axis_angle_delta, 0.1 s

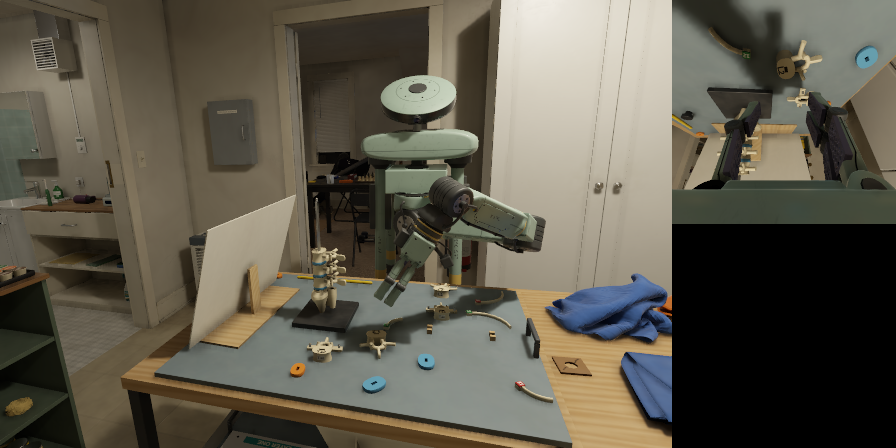R 717 -17 1001, 12 -53 -84, 99 12 6, 59. Base. Camera 1513 111 1355, -93 -28 -24, -28 96 -4

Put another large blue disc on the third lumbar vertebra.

position: 3.6 4.6 -3.5; rotation: 0.33 -0.79 -0.52 1.9
